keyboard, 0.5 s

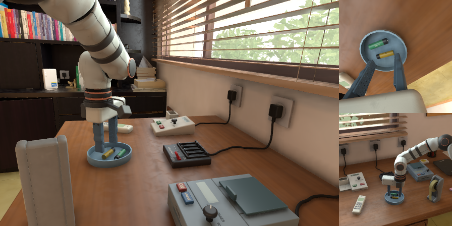R -170 241 505, 0 100 0, -28 0 -96, 55. Camera 283, 1 27 96, 100 -4 0

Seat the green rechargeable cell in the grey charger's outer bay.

> d5 r18 w3 e13 j1 x38
